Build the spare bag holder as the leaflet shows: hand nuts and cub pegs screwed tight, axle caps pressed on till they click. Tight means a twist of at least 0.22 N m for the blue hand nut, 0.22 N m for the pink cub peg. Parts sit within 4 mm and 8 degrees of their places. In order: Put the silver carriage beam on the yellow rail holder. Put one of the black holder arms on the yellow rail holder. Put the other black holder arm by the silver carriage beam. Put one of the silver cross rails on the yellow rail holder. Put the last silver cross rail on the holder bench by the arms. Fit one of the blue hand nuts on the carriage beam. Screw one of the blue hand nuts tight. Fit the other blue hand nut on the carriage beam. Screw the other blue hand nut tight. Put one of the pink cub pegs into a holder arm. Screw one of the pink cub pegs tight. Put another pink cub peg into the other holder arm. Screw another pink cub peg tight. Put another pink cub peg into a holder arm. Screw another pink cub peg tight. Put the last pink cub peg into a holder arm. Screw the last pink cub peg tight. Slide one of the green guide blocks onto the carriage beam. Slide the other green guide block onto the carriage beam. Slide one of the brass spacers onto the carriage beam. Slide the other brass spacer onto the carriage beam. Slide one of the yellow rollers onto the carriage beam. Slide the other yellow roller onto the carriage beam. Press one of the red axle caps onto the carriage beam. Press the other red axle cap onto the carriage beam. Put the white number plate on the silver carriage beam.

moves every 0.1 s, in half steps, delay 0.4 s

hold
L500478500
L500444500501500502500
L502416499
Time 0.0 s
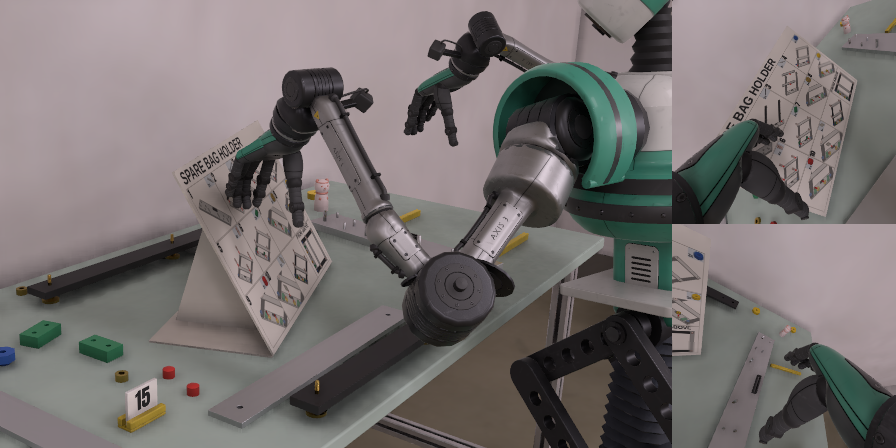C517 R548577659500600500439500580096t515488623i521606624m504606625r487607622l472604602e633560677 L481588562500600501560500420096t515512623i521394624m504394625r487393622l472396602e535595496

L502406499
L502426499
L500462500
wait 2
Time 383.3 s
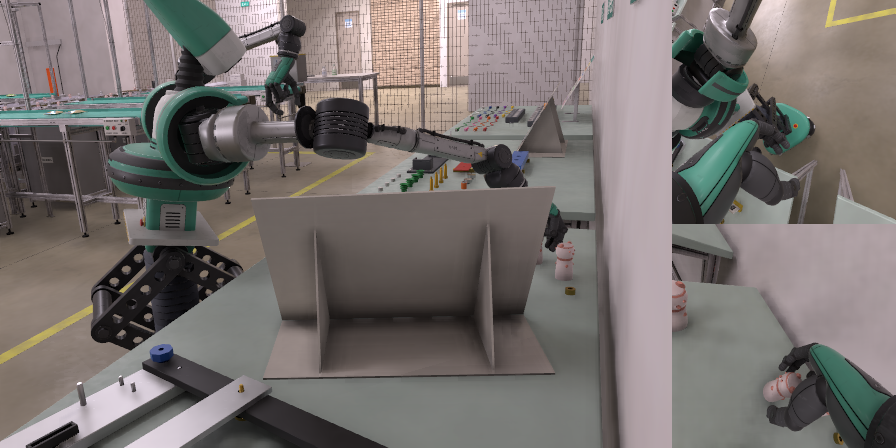C517 R596606551500600500599500513054t515512624i524581625m506582626r490540566l478539560e497534514 L459538691532594513586466537045t515484624i524423625m506424625r490460566l479460559e392507716

hold
Rt500507500i500494500m500494499
Rt500512500i500489500m500488499
Rt500513500i500488500m500488500
Rt500511500i500488500m500489500
Rt500502500i499498500m500499500
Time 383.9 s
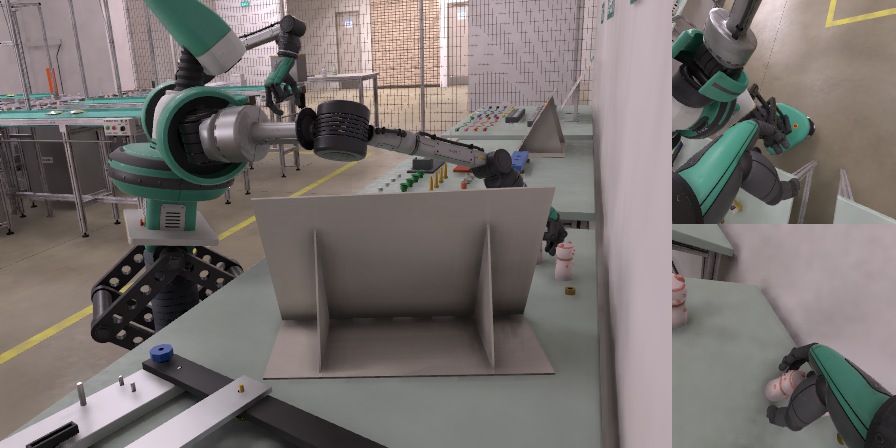C517 R596607551501600500599499513054t515512624i524581625m506581626r490540566l478539560e497534514 L459538691532594513586466537045t515484624i524423625m506424625r490460566l479460559e392507716

Rt501514496i499493498m500493497r500500498l501501498
Rt503528490i498487496m500487495r500500497
Rt504534485i498482494m500483493r500500497l501500497
Rt503532486r500500497l500500498
Ri497482494m499481493r500500497l500500498
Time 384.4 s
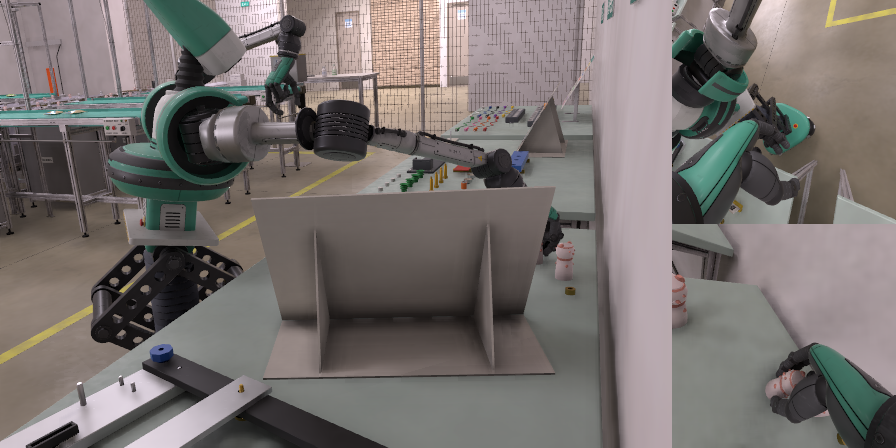C517 R596607551501600500599499513027t515526624i524567625m506568625r490540566l478539560e497534514 L459538691532594513586466537045t515484624i524423625m506424625r490460566l479460559e392507716

Rt503530488m499482493r500500497l501500498
Rt502526490i497484495m499483493r500500497l501501498
Rt502523492i498486496m500486495l500501498
R498496499t501519494i499489497m500489496r500501497l500500498
R498490499502500501500t501517495l500500498e498490499
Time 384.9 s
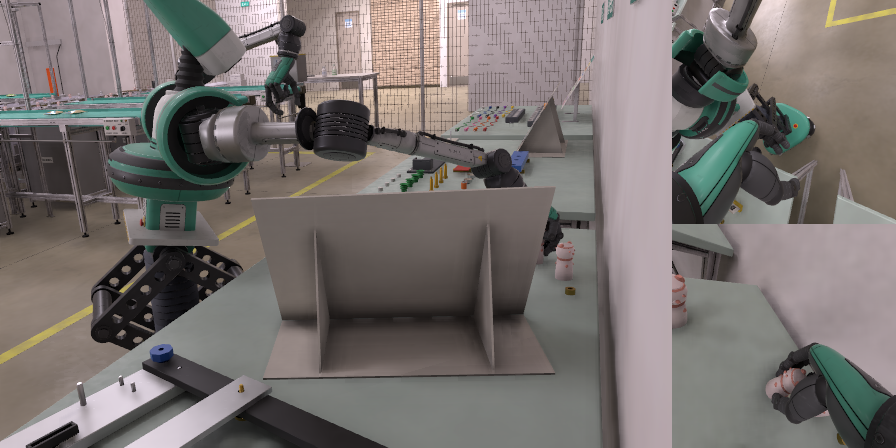C517 R596607551501600500599499513022t516530623i524566625m506567625r490540562l479540556e497534514 L459538691532594513586466537045t515484624i524423625m506424625r490460566l479460559e392507716

R500482500t501515495i499491497m500490496r500501498l500501498
R500470500t501514496i498492498m500491497
R494460504500494500500r499501499l500501499
R487442510500484500500t501518494i498491497m500490496
R476428518500470500500t502520494i499490497r500501499
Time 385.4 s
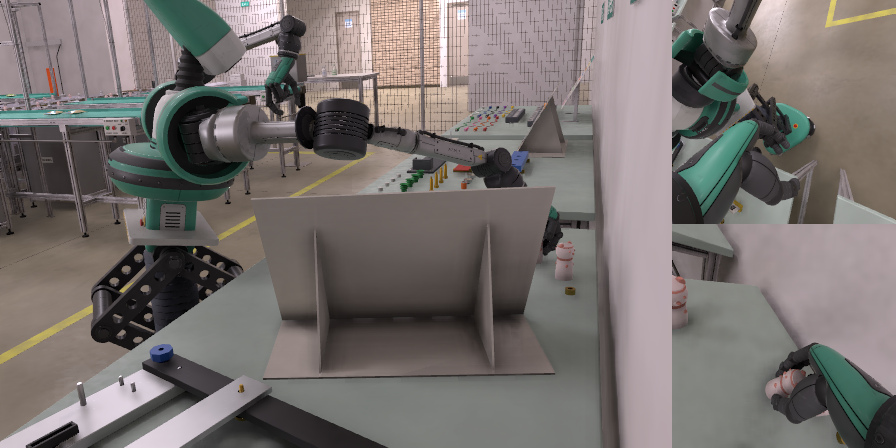C517 R595606551500600501599500513023t515528624i524565625m506567625r490541558l479540552e497534514 L459538691532594513586466537045t515484624i524423625m506424625r490460566l479460559e392507716

R462416526500454500500r500501499
R453412533500440500500t502521493i498490497m499489495
R449412536500434500500i498490497e482484476
R449416538500430500500
R446418539499430502500t502522493r500501500
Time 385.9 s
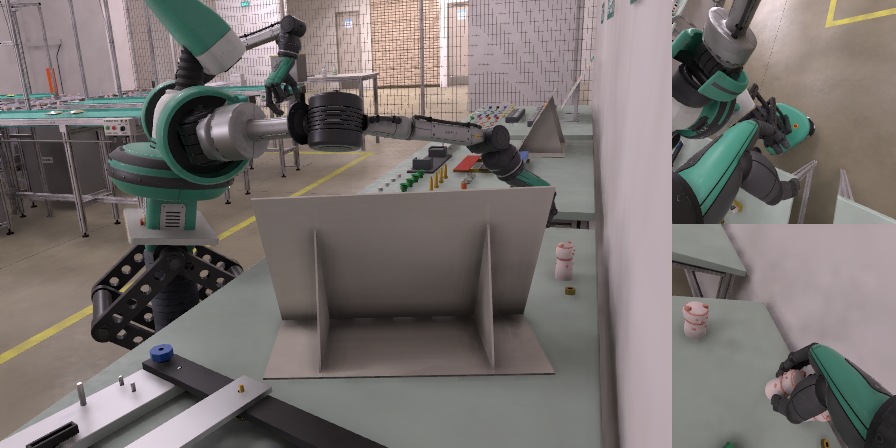C517 R592593554501600501596499527023t515528624i524565625m506566625r490542556l478542551e494530510 L459538691532594513586466537045t515484624i524423625m506424625r490460566l479460559e392506716

R445420541501430503500
R446420539501430503500
R446420539501430503500
R446420539499430502500e515476532
R448420540497432501500e519470544
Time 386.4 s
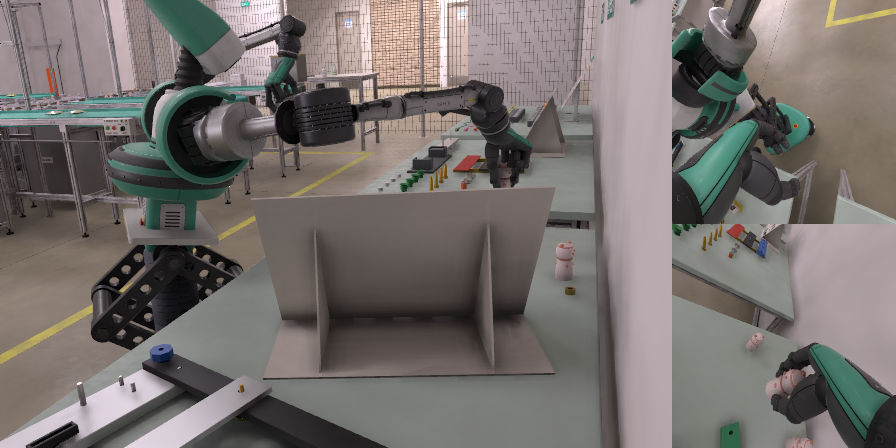C517 R579571563501600500565500576023t515528624i524565625m505566625r490543556l478542551e490527505 L459538691532594513586466537045t515484624i524423625m506424625r490460566l479460559e392506716

R447420542495432502500e521464556
R445420543488430502500t502521494m500489496
R445420543481430499500
R450430539475440497500
R462448530478456496500t501520494m500490496
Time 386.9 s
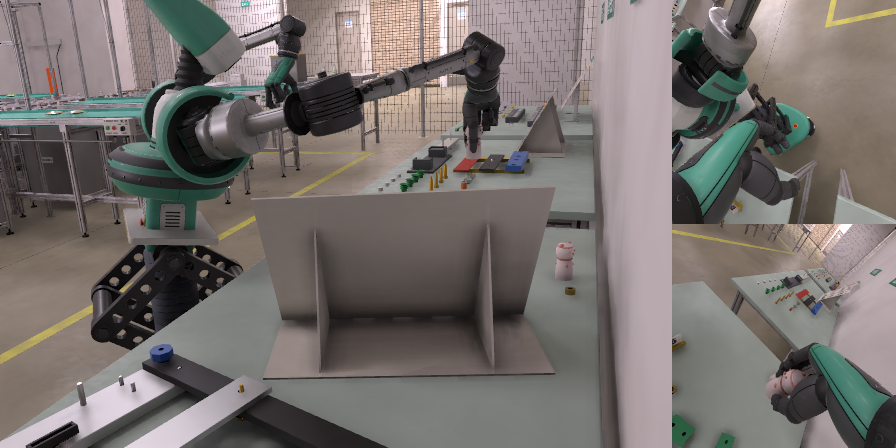C517 R564549573501600499505501600023t515528624i524565625m505566625r490543556l478542551e494520513 L459538691532594513586466537045t515484624i524423625m506424625r490460566l479460559e392506716

R477468519486474497500t501519494i499491497
R491488507494488500500t501518494
R498498499
Rt501517495i498491498
Rt501519494
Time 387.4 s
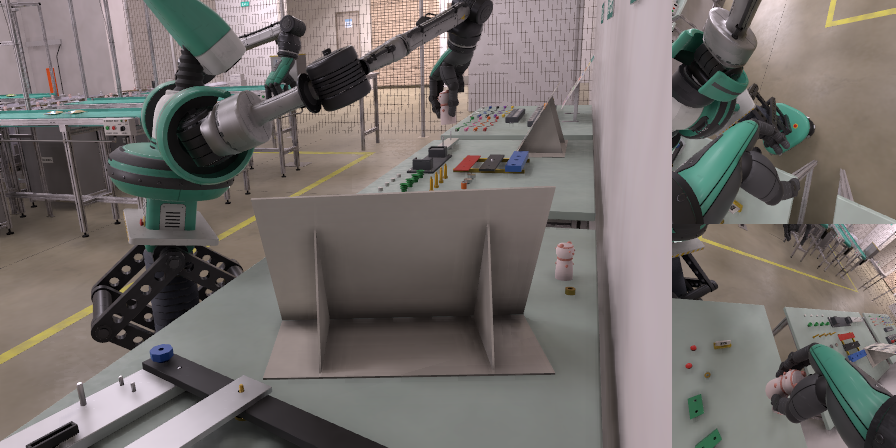C517 R554534581507599485463517591023t515528624i524565625m505566625r490543556l478542551e497512527 L459538691532594513586466537045t515484624i524423625m506424625r490460566l479460559e392506716

B499499500
B496495500
B490490500
B485485500
Rt501518494 B480480500
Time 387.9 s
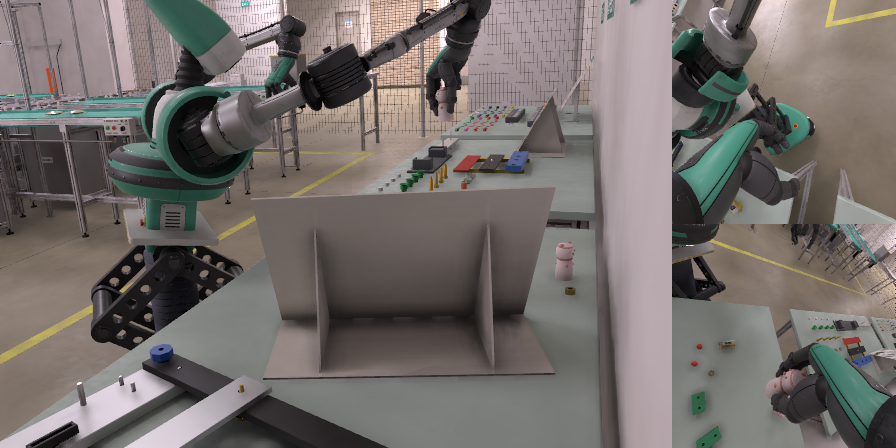C517 R554534581508598484460518590023t515528624i524565625m505566625r490543556l478542551e497511529 L459538691532594513586466537045t515484624i524423625m506424625r490460566l479460559e392507716

B476474500
B471470500
B467466500
B464463500
B462460500
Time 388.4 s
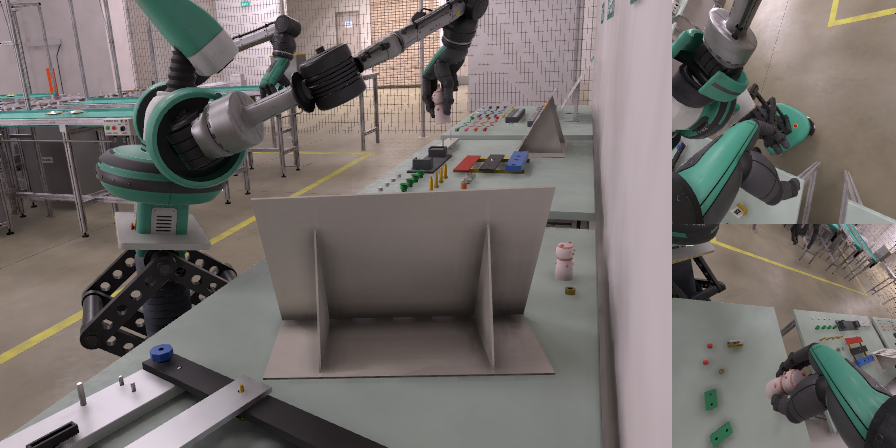C517 R550534572508598484460518590023t515528624i524565625m505566625r490543556l478542551e494511522 L455538682532594513586466537045t515484624i524423625m506424625r490460566l479460559e389507708

B460458500
B458456500
B457456500
B457456500
B458457500
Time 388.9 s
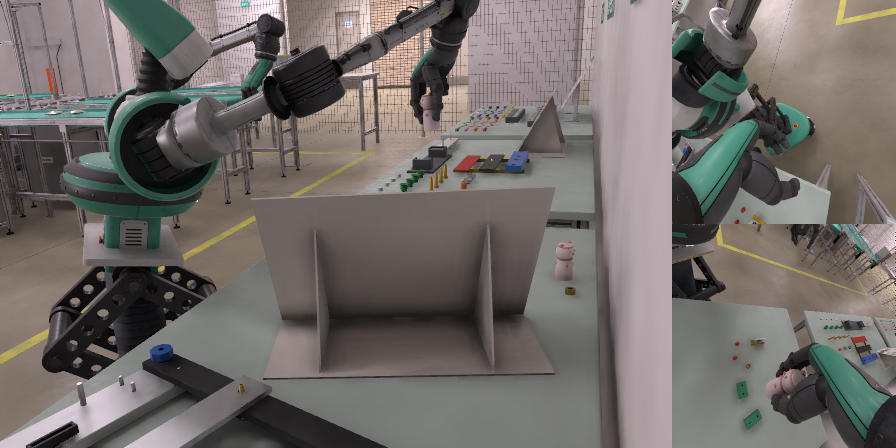C517 R540534549508598484460518590023t515528624i524565625m505566625r490543556l478542551e485511499 L445538658532594513586466537045t515484624i524423625m506424625r490460566l479460559e379506686

B460458500
B463461500
B465464500
B468467500
B472471500
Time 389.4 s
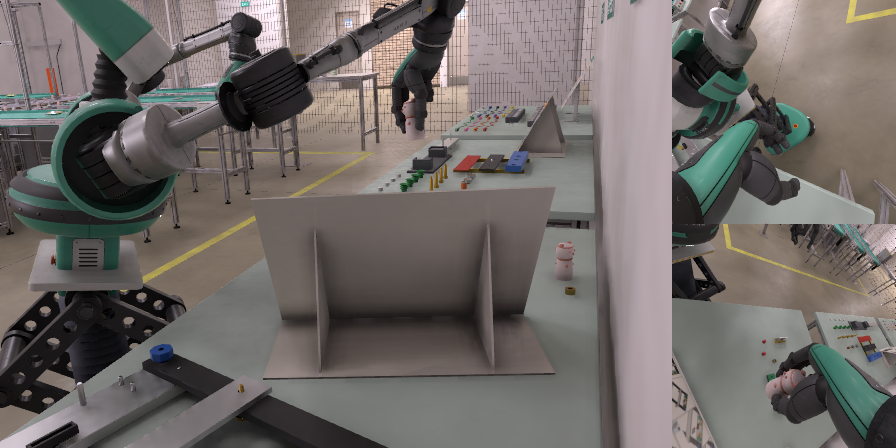C517 R527534517508598484460518590023t515528624i524565625m505566625r490543556l478542551e471511465 L432538626532594513586466537045t515484624i524423625m506424625r490460566l479460559e365506652

B477476500
B482481500
B487486500
B492492500
B496496499
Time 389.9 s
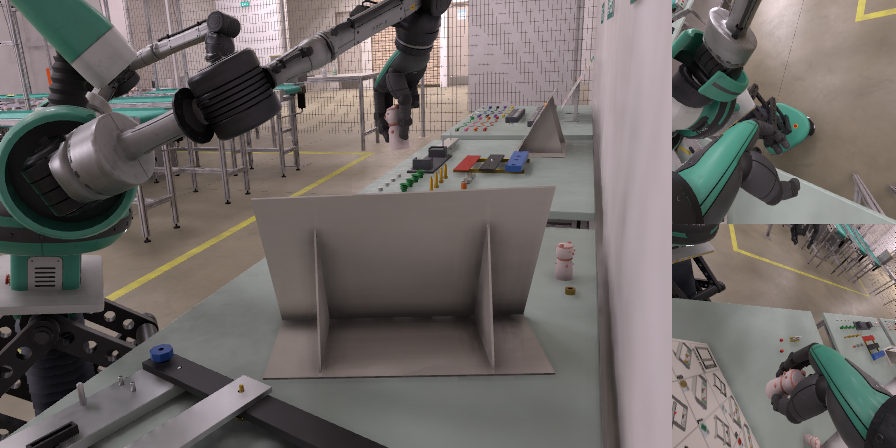C517 R518534496508598484460518590023t515528624i524565625m505566625r490543556l478542551e462511444 L424538606532594514586465537045t515484624i524423625m506424625r490460566l479460559e357506631

B495494496
B490487489
B483479482
B478471475
B473465470
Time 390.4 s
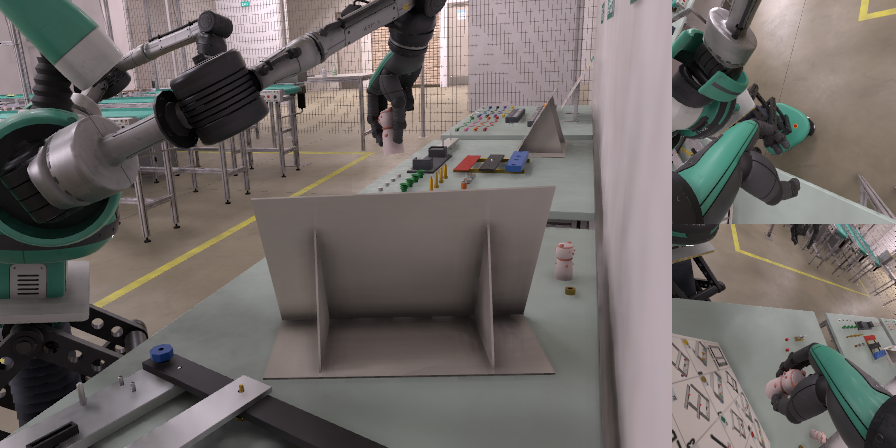C517 R516534491508598484460518590023t515528624i524565625m505566625r490543556l478542551e460511438 L422538601532594513586466537045t515484624i524423625m506424625r490460566l479460559e355506625

B469461466
B467460463
Rt500518495i499490497 B466459463
B467460464
B469462466
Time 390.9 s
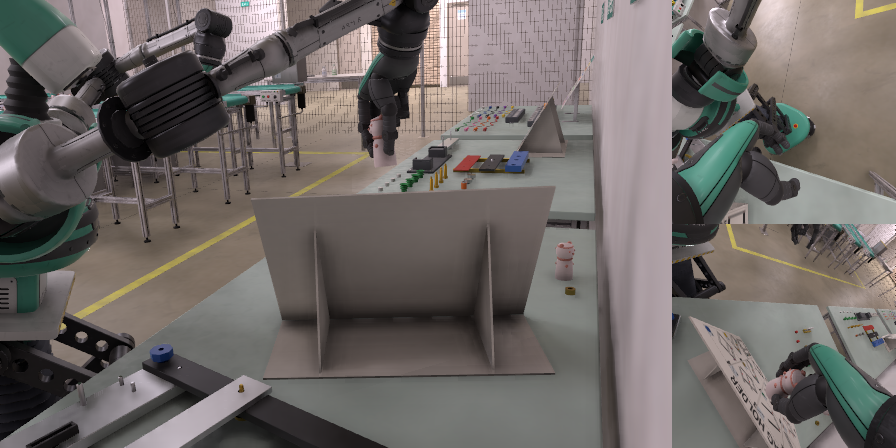C517 R510534462506598483467518593023t515528624i524565625m505566625r490543556l478542551e451511418 L425538579533594511589466530045t515484624i524423625m506424625r490460566l479460559e359507612

B473466470
B478472476
R501498506498500500500 B485480483
B491488489
Rt502517495i498491497m501491496
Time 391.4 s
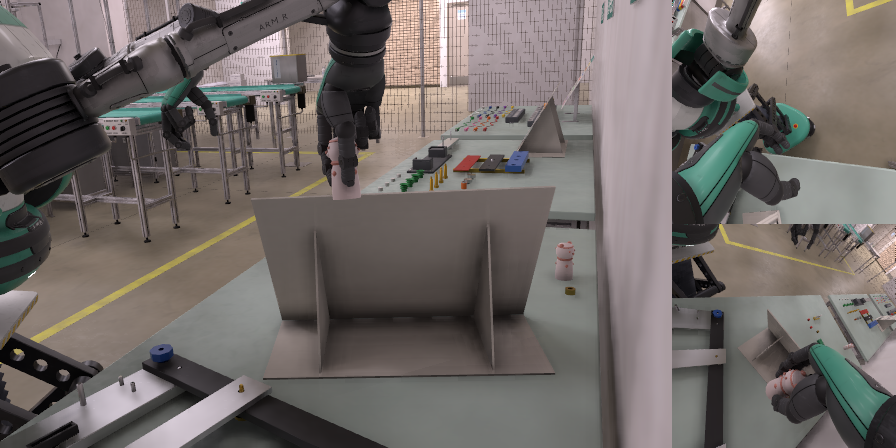C517 R495534419504598483479518596023t514528624i524565625m505566625r490543556l478542551e431511383 L425538545534594507592466518045t515484624i524423625m506424625r490460566l479460559e364506587

R503500506
hold
hold
Rt502519494m499490496
hold
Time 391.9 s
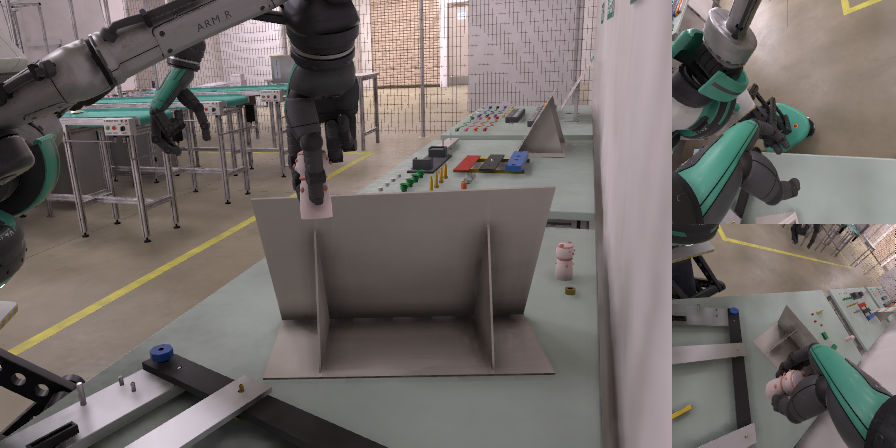C517 R489534404504598482484518597023t515528624i524565625m506566625r490543556l478542551e421511368 L424538534534594505593466514045t515484624i524423625m506424625r490460566l479460559e366506575

hold
hold
hold
hold
R491510505498486500500
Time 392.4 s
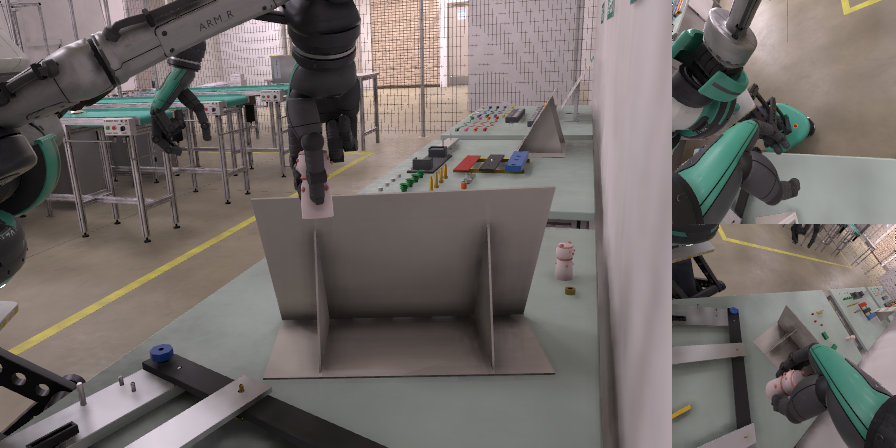C517 R489534404504598482484518597023t515528624i524565625m506566625r490543556l478542551e421511368 L424538534534594505593466514045t515484624i524423625m506424625r490460566l479460559e366506575

R482522512496472500500
R469540520496452500500
R460552527498438500500
R458558529502430502500e503524492
R458558527507428507500e506522499
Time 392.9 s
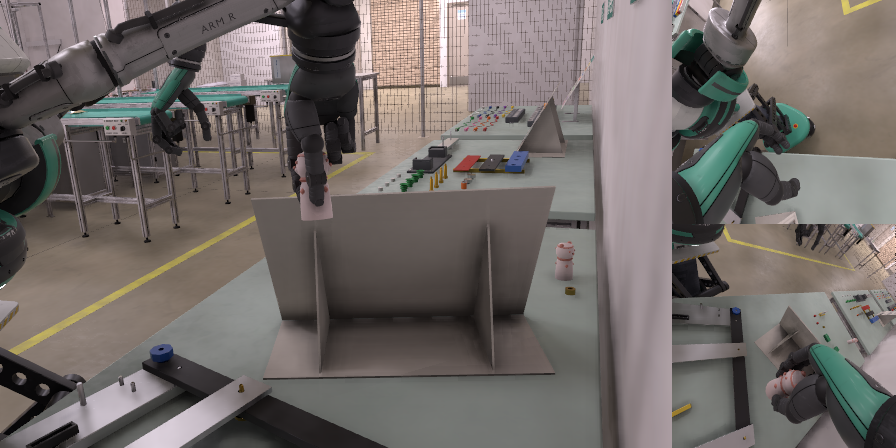C517 R488535405505598481478519596023t515528624i524565625m506566625r490543556l478542551e421511368 L424538534534594505593466514045t515484624i524423625m506424625r490460566l479460559e366506575

R458558527512428514500
R460556527516428518500
R462558528513428522500e521526527
R462560528509428521500e516496534
R460560529504428515500e512482534
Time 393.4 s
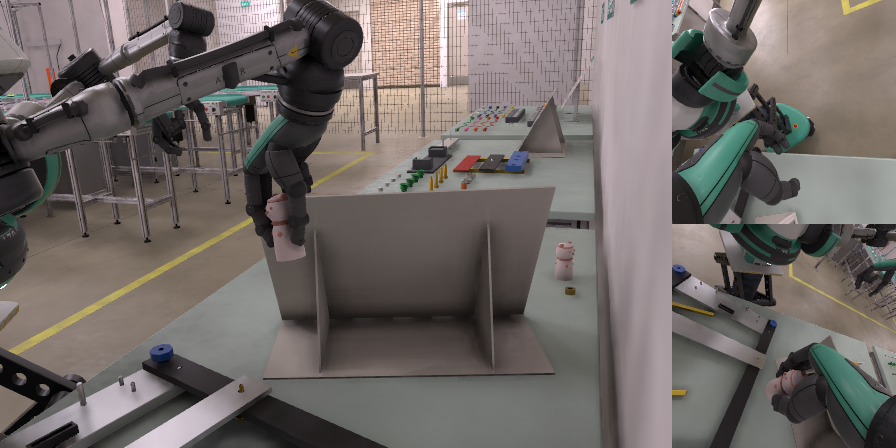C517 R479549412512599488430517569023t515528624i524565625m506566625r490543556l478542551e422517366 L424538534534594505593466514045t515484624i524423625m506424625r490460566l479460559e366507575

R458558529501428506500e509492525
R458564531500430502500e510508519
R460566529500432500500e508512515
R467572524500442500500e510516515
R475570519500454500500t503519494i498490497
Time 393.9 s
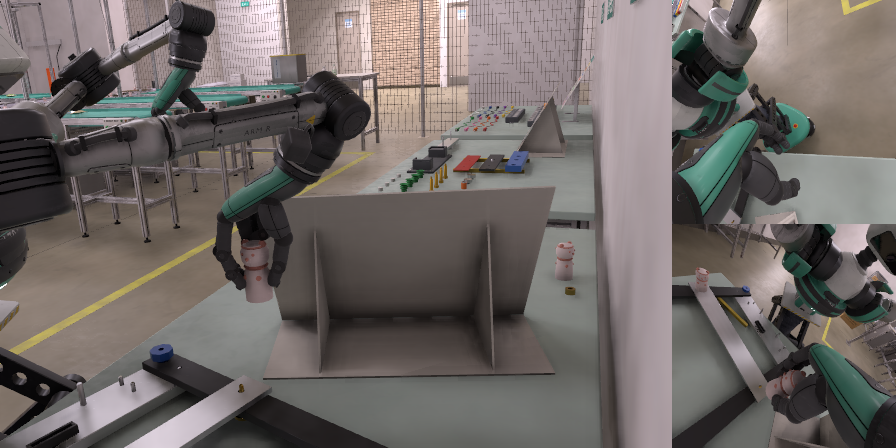C517 R467566420500600500400500507023t515528624i524565625m506566625r490543556l478542551e427520373 L424538534534594505593466514045t515484624i524423625m506424625r490460566l479460559e366507575

R485560510500474500500
R495542505
R500526500
R500516500
R498508500
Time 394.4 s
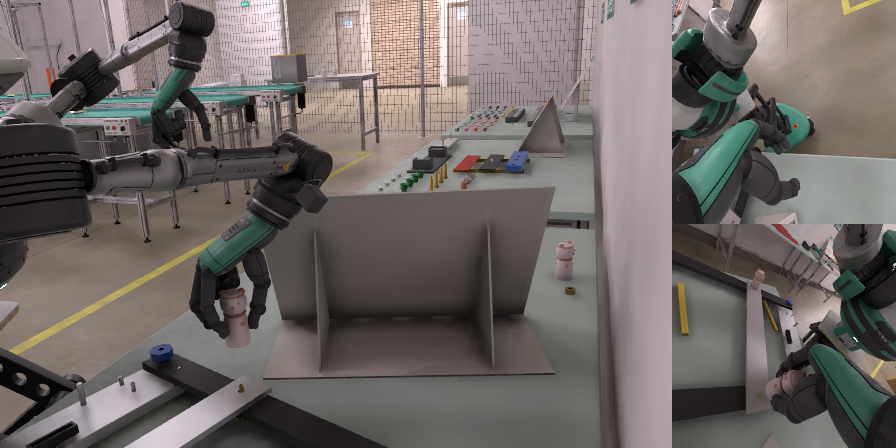C517 R460582426500600500407500463023t515528624i523565625m506566625r490543556l478542551e429523376 L424538534534594505593466514045t515484624i524423625m506424625r490460566l479460559e366507575

hold
R500500500
hold
hold
hold
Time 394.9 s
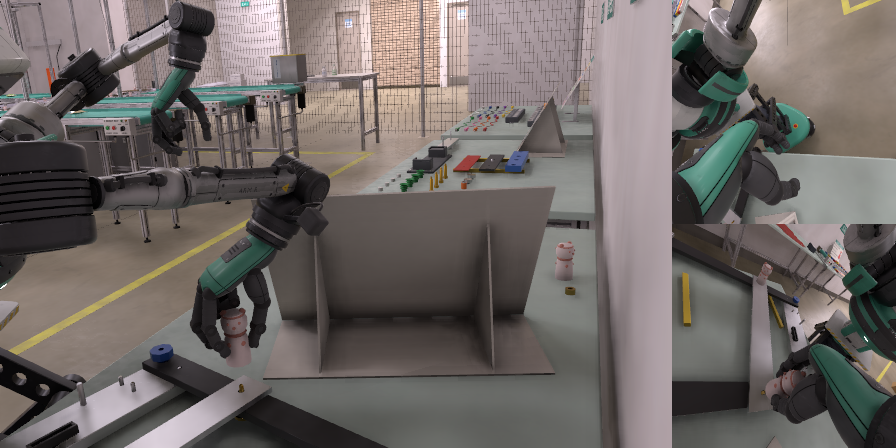C517 R459588426500600500407500462023t515528624i523565625m506566625r490543556l478542551e430526377 L424538534534594505593466514045t515484624i524423625m506424625r490460566l479460559e366507575

R499516496502500502500
R499534494506500503500
R499538494506500503500
R500528496e502510500
R500516498e502504502
R498508500t501520494i499490497m500490496e502500502
R498506502e500502500
R500506500e500502500
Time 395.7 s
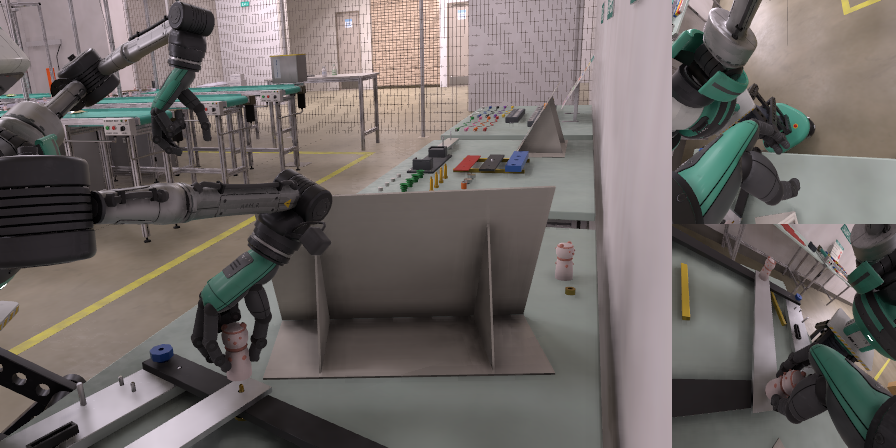C517 R459594425499600503407500462023t515528624i523565625m506566625r490543556l478542551e430530376 L424538534534594505593466514045t515484624i524423625m506424625r490460566l479460559e366507575

R500506500e502504502
R500508500e502504502
Re500502500
hold
R498500500
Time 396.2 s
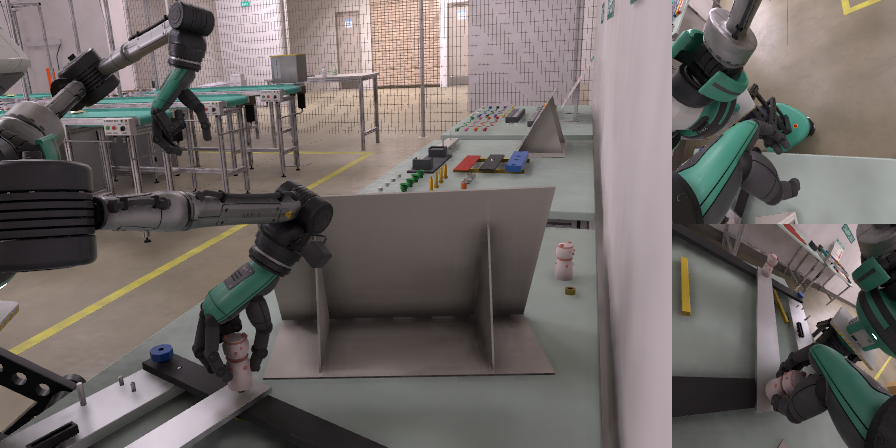C517 R459596425499600503407500462023t515528624i523565625m506566625r490543556l478542551e430530376 L424538534534594505593466514045t515484624i524423625m506424625r490460566l479460559e366506575

hold
hold
hold
R498500502496500498500
R498504502494504497500
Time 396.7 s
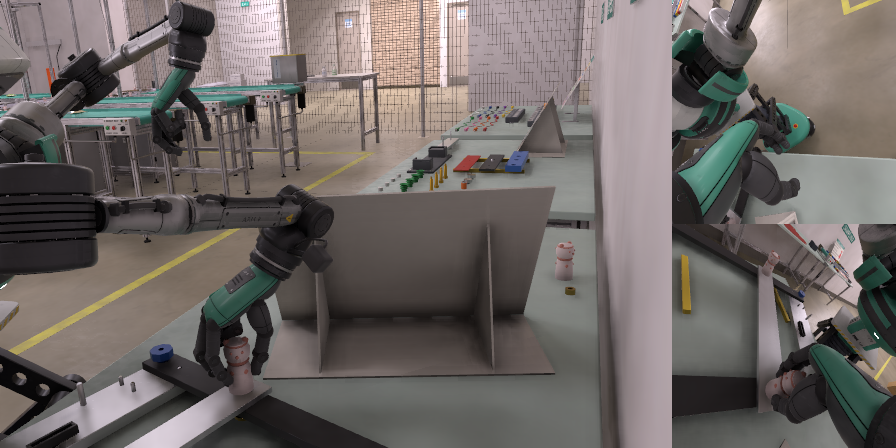C517 R459597425499600503407500462023t515528624i524565625m506566625r490543556l478542551e430530376 L424538534534594505593466514045t515484624i524423625m506424625r490460566l479460559e366507575

R498504502494522497500
R498504502498546500500e494500485
R498504500500578500500
R496504500500602500500
R496504500500616500500e463508425
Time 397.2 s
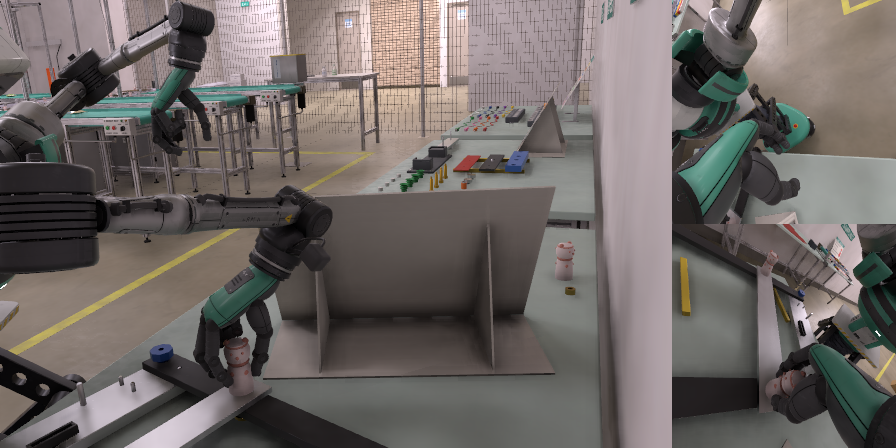C517 R459598425500600500407500464023t515528624i524565625m506566625r490543556l478542551e430530376 L424538534534594505593466514045t515484624i524423625m506424625r490460566l479460559e366507575

R498504500502618500500
R498502500502620500500e440500412
R498502502502620500500
R498504502500620500500e425496418
R498504502502618500500
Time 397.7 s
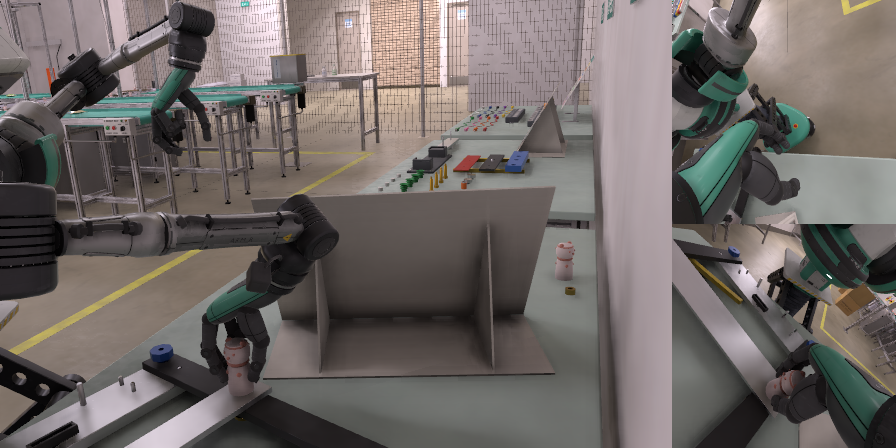C517 R459598425500600499409500540023t515527624i524564625m506566624r490543556l478542551e426532366 L424538534534594505593466514045t515484624i524423625m506424625r490460566l479460559e366507575

R498502502502610498500e427492439
R498504500500604498500
R498504500500596500500
R498504502502588500500
R498504502502582500500e477506487
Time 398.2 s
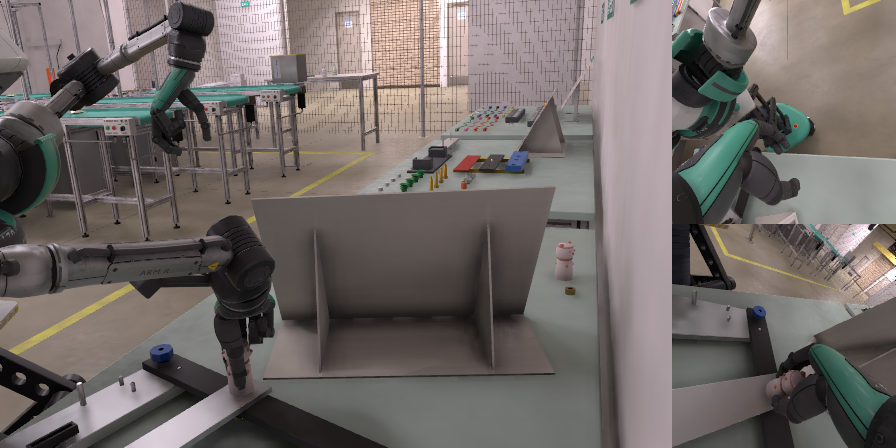C517 R459598425500600500488500599023t514527624i524564625m506566624r490543556l478542551e409531346 L424538534534594505593466514045t515484624i524423625m506424625r490460566l479460559e366506575

R498504502500582500500t504521493e485520490
R498504500500586500500e498532498
R498504500500590500500t506520493e513532506
R500504500500602500500t505520494m500489496
R500502500500612500500i498489497m500488496
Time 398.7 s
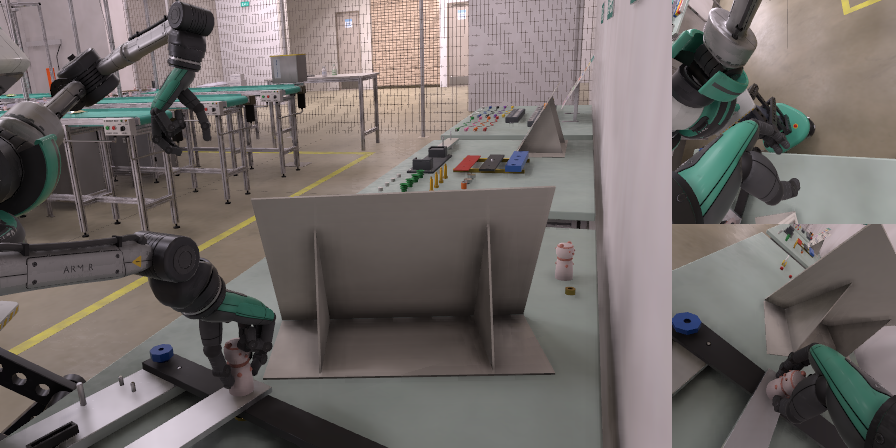C517 R458598425499600500567500574023t513528624i524564625m505567625r490543556l478542551e398531338 L424538534534594505593466514045t515484624i524423625m506424625r490460566l479460559e366507575

R500502500500618500500t504521494
R500502500498612500500
R500502500498582500500e566496567
R498502500498546500500t503519494
R498502500498520500500
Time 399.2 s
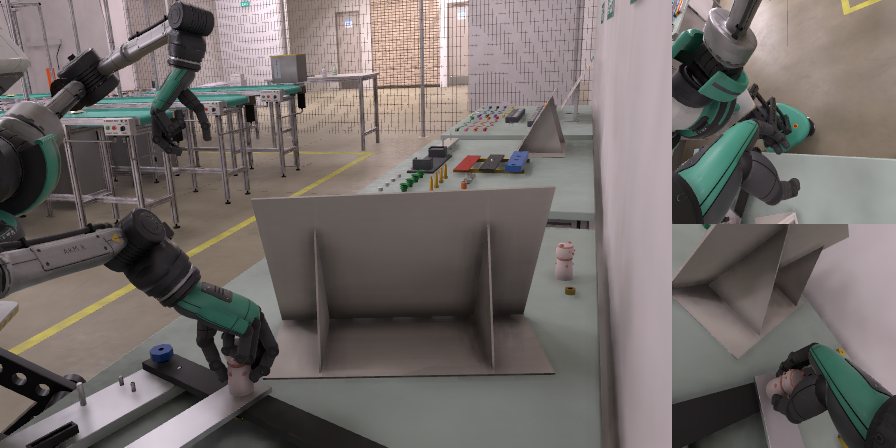C517 R458598426500600501600500504023t515529624i524566625m506567625r490543556l478542551e404535342 L424538534534594505593466514045t515484624i524423625m506424625r490460566l479460559e366507575

Rt503518494i498490497m500490496
hold
hold
R498502500500496502500t501509498i499495499m500495499
R500502500500494502500t500500501i501500500m501500500
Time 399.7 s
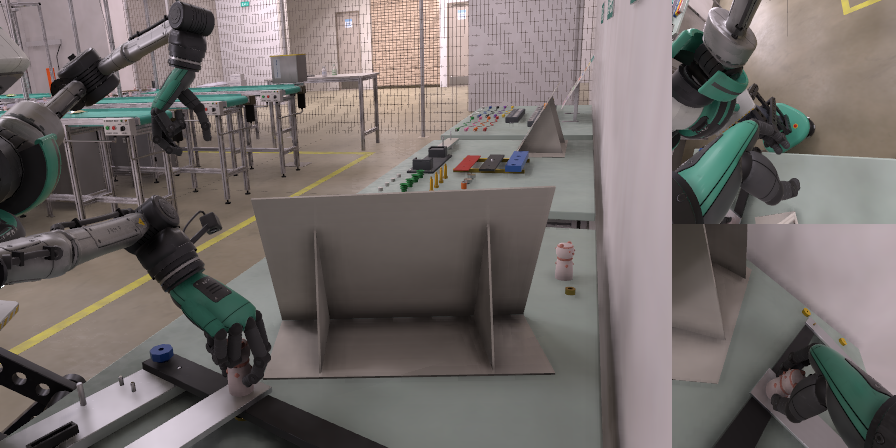C517 R459598426501600500589500455023t516529624i523566625m505567625r490543556l478542551e417535354 L424538534534594505593466514045t515484624i524423625m506424625r490460566l479460559e366506575

Rt500499500i500501500m500501500
R498502500500494500500t500499500i500501500m500502500
R498502500500476500500t500498500i500502500m500502500
R498502500500454500500t500497500i500502500m500503500
R500500500500426500500t500491500i500509500m500509500r500498503l500498502e444496445
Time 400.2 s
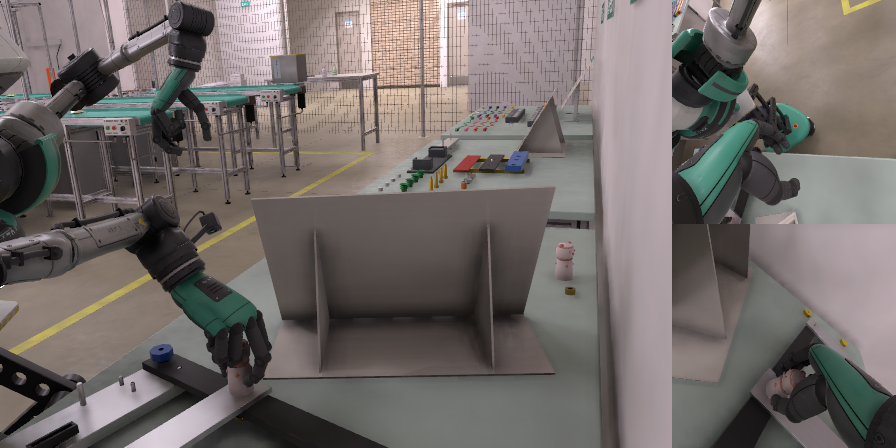C517 R459598426500600500590500457026t516527625i524567625m506568625r490543556l478542551e417535354 L424538534534594505593466514045t515484624i524423625m506424625r490460566l479460559e366506575

R498500498500404500500i500508500r500499503l501497503
R498498498500392500500i500505500m501504500r500498507l501498505
R498498498502392500500
R500498498502398500500r500500504
R502498498502406500500m500499500r500500502l500500502
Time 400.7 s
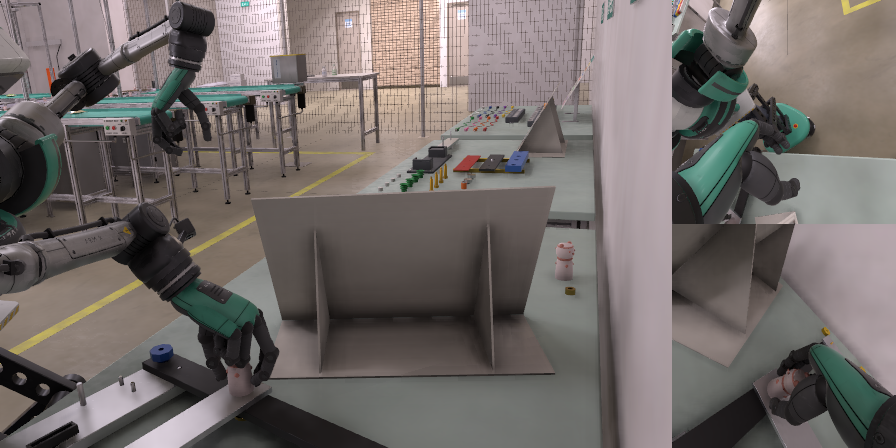C517 R459598426500600500600500495038t516521624i524574626m505575625r490542558l478540552e411535347 L424538534534594505593466514045t515484624i524423625m506424625r490460566l479460559e366507575

R502498498502412498500r500500502e491494495
R502498498504414499500l500500502
R502498500502412500500
R502500500502406502500r500499501l500500502
R502498500502400502500
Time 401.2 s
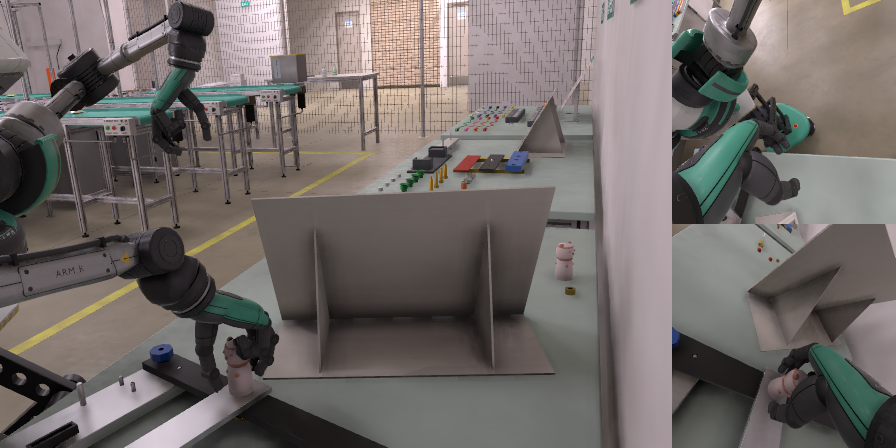C517 R458598425500600499562501579044t516517624i524576626m506576625r490541565l479539558e397536337 L424538534534594505593466514045t515484624i524423625m506424625r490460566l479460559e366506575

R500500500502394502500e563504546
R500500500500392500500
R500498500500390500500
R502496500500390502500e569502575
R500500500498390502500
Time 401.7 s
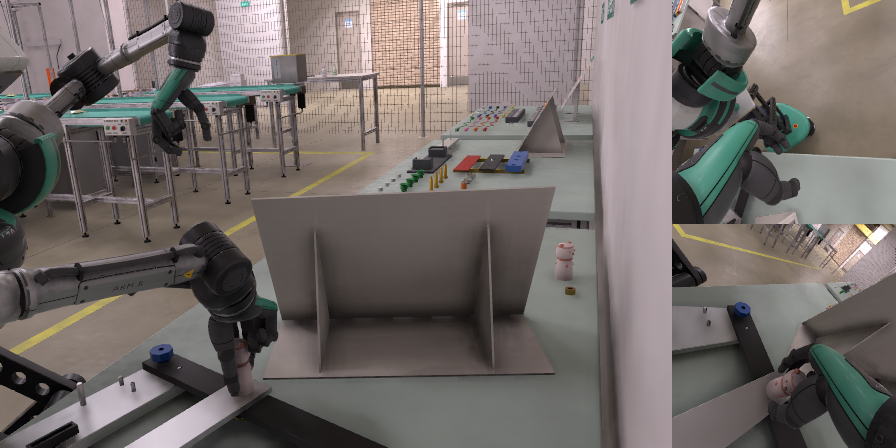C517 R459598425500600500492500600044t516517624i524576626m506576625r490540566l478539560e404537342 L424538534534594505593466514045t515484624i524423625m506424625r490460566l479460559e365506575

R500500500498394500500
R500500502498420500500e537496559
R500498500496454501500
R500498498496480500500
R500500498498494500500
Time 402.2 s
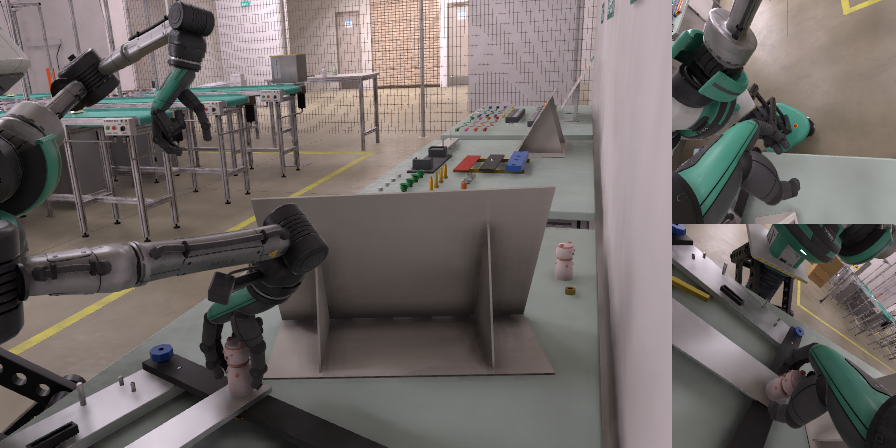C517 R459598425500600501414500551044t516517624i524576626m506576625r490540566l478539560e421537358 L424538534534594505593466514045t515484624i524423625m506424625r490460566l479460559e366507575

hold
hold
Rt499502500i500497500m500498500
Rt499508500i500492500m500492500
Rt500512500i500488500m500488500
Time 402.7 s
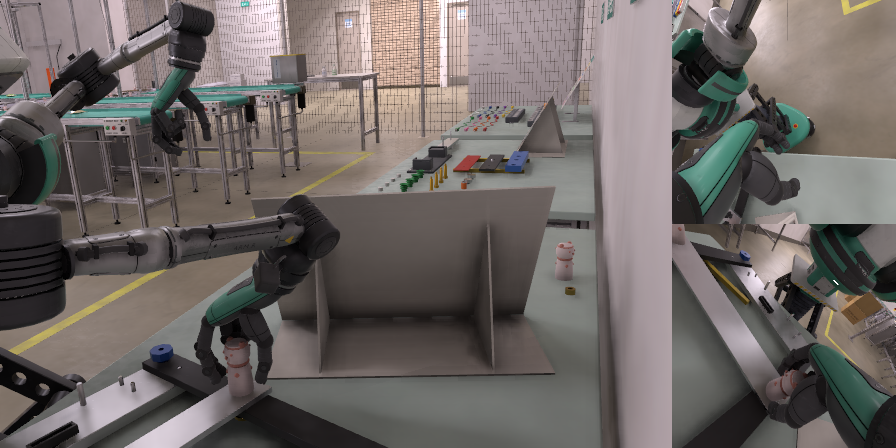C517 R459598425500600500403500523044t516517624i524576626m506576625r490540566l478539560e426537366 L424538534534594505593466514045t515484624i524423625m506424625r490460566l479460559e366506575

Rt500504500i500498500m500498500l501500499
Rt501515496i499493498m500494498r500501498l501501498
Rt503527491i498488496m499489495r500500497l501500497
R498498500500502500500t504535485i498483494m499484493r500500497
R498498502500520500500r500500497l500500497
R498498502500544500500t504534485i498483494m500484493r500500497
